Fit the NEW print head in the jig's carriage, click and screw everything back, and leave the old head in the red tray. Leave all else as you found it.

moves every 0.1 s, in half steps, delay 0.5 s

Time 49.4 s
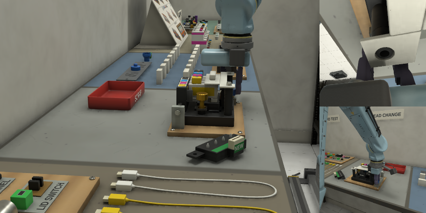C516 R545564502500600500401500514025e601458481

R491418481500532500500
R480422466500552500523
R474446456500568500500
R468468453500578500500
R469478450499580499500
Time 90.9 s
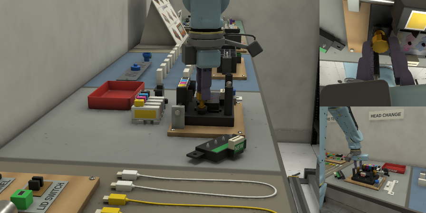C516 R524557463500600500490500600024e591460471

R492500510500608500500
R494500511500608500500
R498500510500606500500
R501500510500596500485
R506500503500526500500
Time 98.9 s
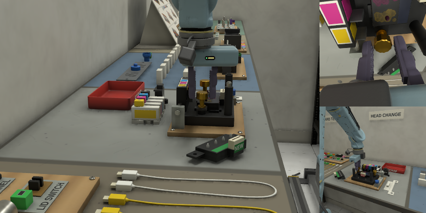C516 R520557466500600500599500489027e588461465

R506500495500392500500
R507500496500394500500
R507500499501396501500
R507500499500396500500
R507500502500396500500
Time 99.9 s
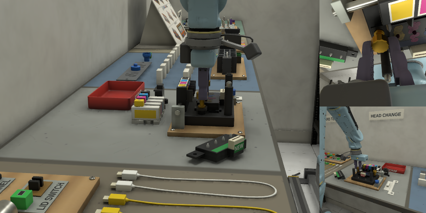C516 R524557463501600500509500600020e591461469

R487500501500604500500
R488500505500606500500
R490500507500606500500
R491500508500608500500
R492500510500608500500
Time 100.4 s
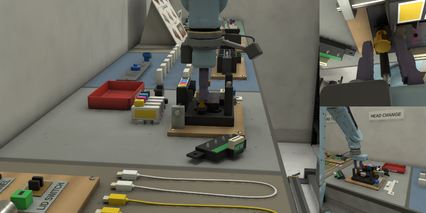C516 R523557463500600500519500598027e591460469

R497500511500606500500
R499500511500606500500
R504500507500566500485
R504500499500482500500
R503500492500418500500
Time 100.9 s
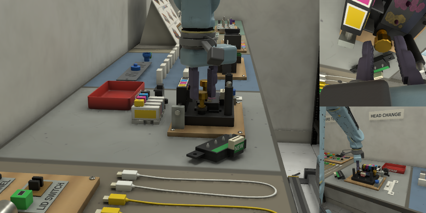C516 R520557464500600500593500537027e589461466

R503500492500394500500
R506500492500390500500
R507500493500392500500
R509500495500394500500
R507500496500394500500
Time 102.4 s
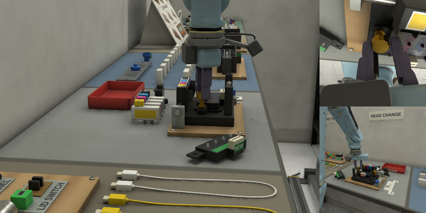C516 R524557463500600500477500597027e592460471

R490500507500608500500
R492500510500608500500
R495500512500608500500
R498500510500606500500
R501500510500598500485
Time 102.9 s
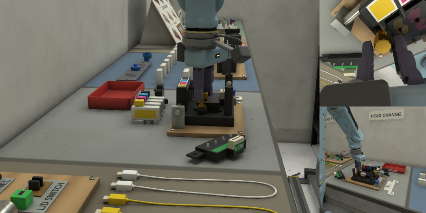C516 R521557463500600500563500578028e590461468

R503500503499526501500
R503500494499442501500
R503498492500400500500
R503498492500392500500
R505498493500392500500
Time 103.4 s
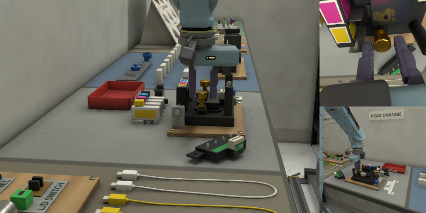C516 R520557465500600501599500488027e589462464

R506498495500394500500
R507496496500394500500
R509496498501394501500
R508496500501394501500
R508498500500396500500
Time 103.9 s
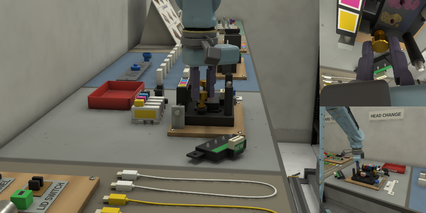C516 R521557464500600499588500547020e590461466

R507500502500400500500
R506500503501434501500
R503500500501472501500
hold
R500500500
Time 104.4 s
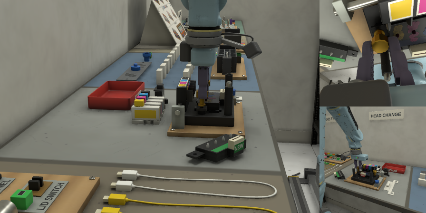C516 R523556463500600500508500600020e591460469

R500498500
R500484500
R501468501
R505464514500504500500
R511468533499508499500
R521474568499514499500
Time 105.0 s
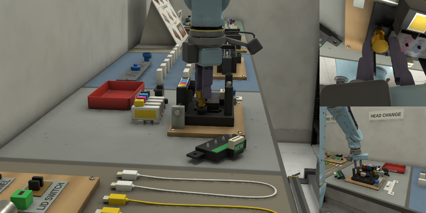C516 R524556464500600500469500595020e592460471

R530476599500522500500
R535478614500526500500
R535482616500526500500
R531506596501520499500
R523536571501514499500
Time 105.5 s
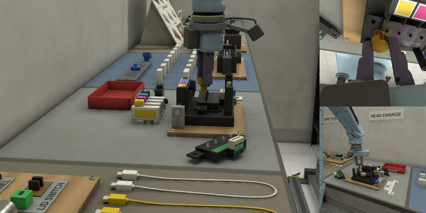C516 R526549467500600500472500596020e597459472

R512558540501508499500
R505562517501504501500
R503544503
R500516500
hold
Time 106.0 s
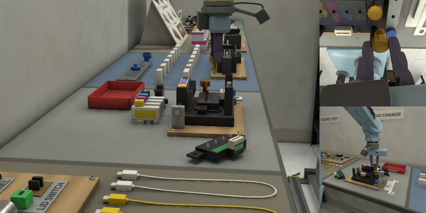C516 R534545495500600499492501600020e604457477

hold
R501500499
R501502499
R500506500
R500508500
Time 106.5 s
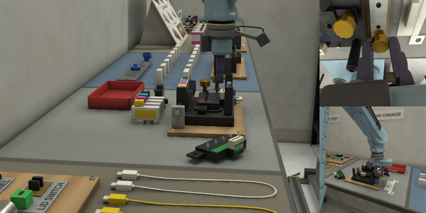C516 R535557501500600500496500600020e598458479

R500508500
R500508500
R500508500
R500508500
R500508500
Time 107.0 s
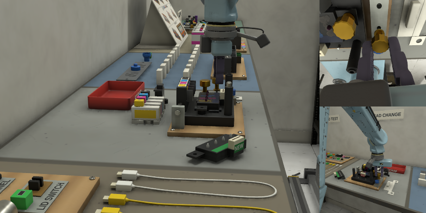C516 R535558501500600500496500600020e598459479

R499508501
R500508500
hold
hold
hold
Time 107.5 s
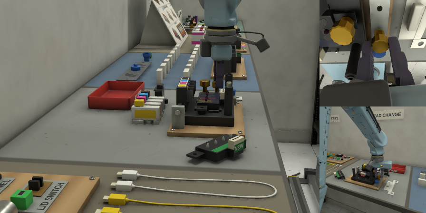C516 R535560501500600500496500600020e596459479

R500502500499500499510
R500502500499500499507
R499500499
hold
R499490499
R500468497
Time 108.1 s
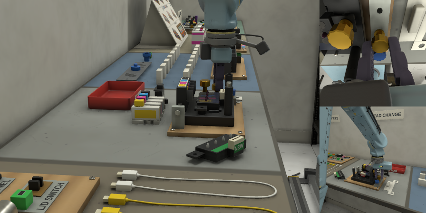C516 R535562501500600500496500600020e596459479

R496452493501510501500
R485452484500532500500
R470462476500554500500
R459466467500574500500
R459476464500576500500
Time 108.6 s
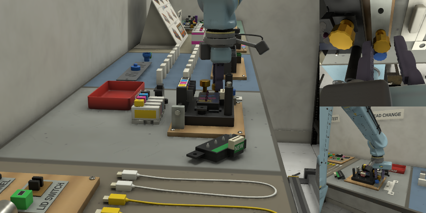C516 R535561500500600499496501600028e596459479

R470504476499550499500
R486530491499524499500
R496542498
R500540500
R501526501
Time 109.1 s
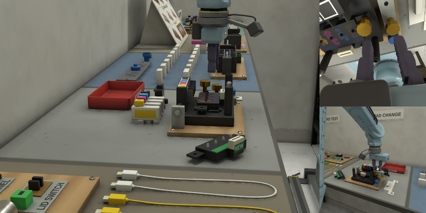C516 R530549495500600500534500594028e599458477

R503512503501500501473
hold
R501500501500500500500
hold
hold
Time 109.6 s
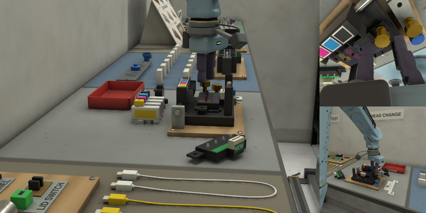C516 R526556492500600500556500583028e592460476

hold
hold
hold
R504500499500458500500
R507500499500414500500
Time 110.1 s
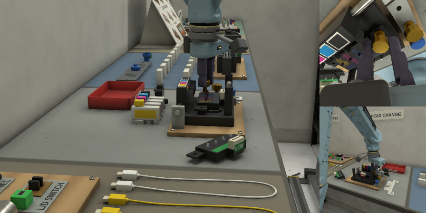C516 R526557492500600500556500583021e592460476

R508500500500400500500
R510500502500400500500
R508500503500398500500
R507500505500398500500
R505500506500398500500
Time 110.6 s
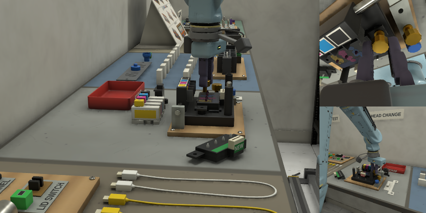C516 R527557492500600500537500593020e592460477

R504500507500400500500
R502500509500402500500
R502500509500402500500
R500500508500402500500
R500500506500434500510
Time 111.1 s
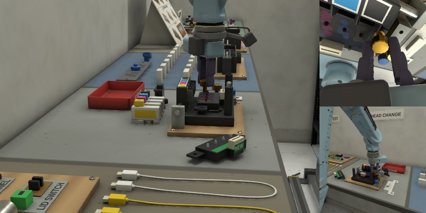C516 R529557493500600500445500584020e594460479

R501500499500510500507
R503500492500572500500
R502500487500596500500
R498500489500598500500
R495500491500598500500
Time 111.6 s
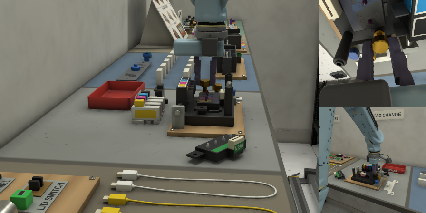C516 R530557495500600500400500509020e595459481

R493500493500598500500
R490500492500598500500
R489500494500600500500
R489500497499602499500
R490500501499602499500e487502485
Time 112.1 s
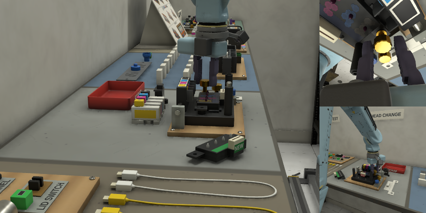C516 R530557493500600500429500570027e596459480

R488500505500604500500
R494500503500558500485
R504500504500474500500
R510500502500416500500
R510500502500398500500
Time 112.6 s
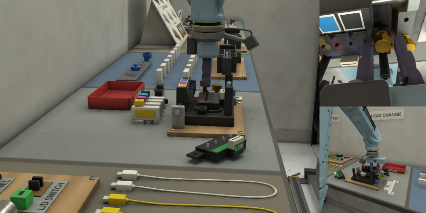C516 R527557491500600499515501599027e593460478

R510500502500396500500
R508500503500398500500
R507500505500402500490
R507500507501400501500
R505500509501400501500
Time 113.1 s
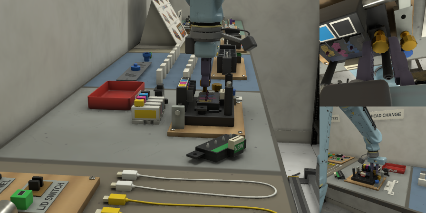C516 R527557492500600499512501599020e593460477

R502500509500402500500
R501500510500402500500
R500500508500404500510
R501500504500462500507
R503500494500540500500
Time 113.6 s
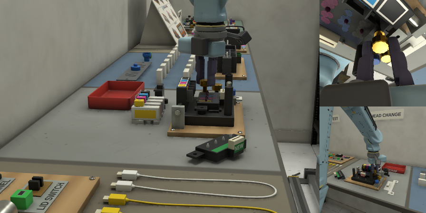C516 R529557493500600500426500567020e595459479

R503500489500586500500
R501500489500598500500
R496500490500600500500
R492500491500600500500
R490500492500598500500
